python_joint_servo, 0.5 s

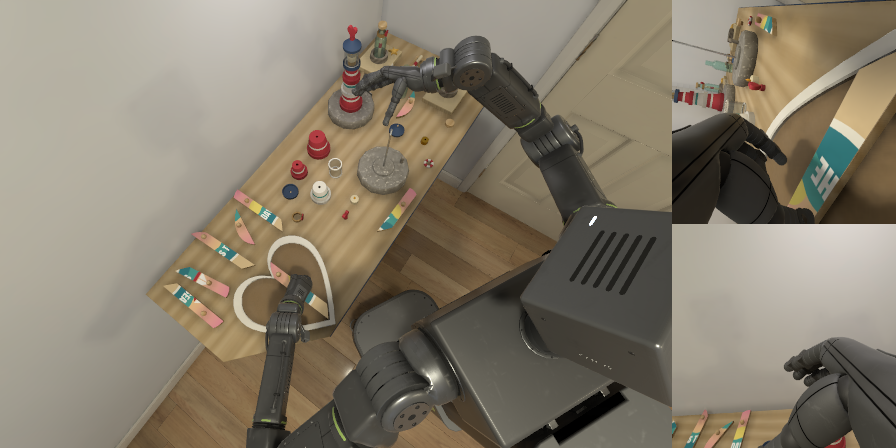R joints 67 33 -42 102 76 -63 60, 555 -15 1269, -12 77 -62, 97 21 7, 81, tips 13 -10 103, 18 89 104, 3 90 105, -11 90 102, -24 88 86. L joints -40 61 2 123 48 -26 -45, 357 313 877, 44 22 -87, -44 90 1, 29, tips 12 -11 104, 12 -69 106, 5 -37 56, -8 -35 49, -18 -34 46. Torso joints 819. Base. Camera 167 244 1792, 32 -13 -94, -44 -90 -3
right.servo_j([1.174, 0.580, -0.740, 1.782, 1.326, -1.106, 1.051])
right.gripper.move(0.081)
right.move_thumb(0.013, -0.010, 0.103)
right.move_index(0.018, 0.089, 0.104)
right.move_middle(0.003, 0.090, 0.105)
right.move_ring(-0.011, 0.090, 0.102)
right.move_little(-0.024, 0.088, 0.086)
left.servo_j([-0.692, 1.066, 0.034, 2.155, 0.837, -0.459, -0.786])
left.gripper.move(0.029)
left.move_thumb(0.012, -0.011, 0.104)
left.move_index(0.012, -0.069, 0.106)
left.move_middle(0.005, -0.037, 0.056)
left.move_ring(-0.008, -0.035, 0.049)
left.move_little(-0.018, -0.034, 0.046)
torso.move(0.819)
base.move(0.000, 0.000, 0.000)

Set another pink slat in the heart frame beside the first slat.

left.servo_j([-0.219, 0.883, -0.160, 2.019, 0.621, -0.545, -0.848])
left.gripper.move(0.033)
left.move_thumb(0.012, -0.008, 0.104)
left.move_index(0.013, -0.070, 0.105)
left.move_middle(0.005, -0.036, 0.062)
left.move_ring(-0.008, -0.034, 0.055)
left.move_little(-0.017, -0.033, 0.049)
